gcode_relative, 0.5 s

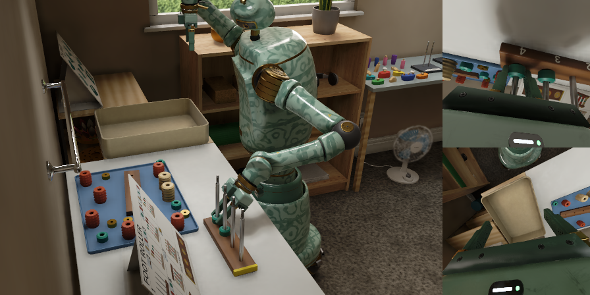R 352 -101 411, 1 0 -100, -1 100 0, 110. L 337 550 41, 65 14 -75, -21 98 0, 32. Base. Camera 522 1743 933, -14 -87 -47, -99 16 1

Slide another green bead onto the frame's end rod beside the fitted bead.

T2 G91 G1 X-0.8 Y0.3 Z-0.9 A0.0 B0.0 C0.0 S47.3
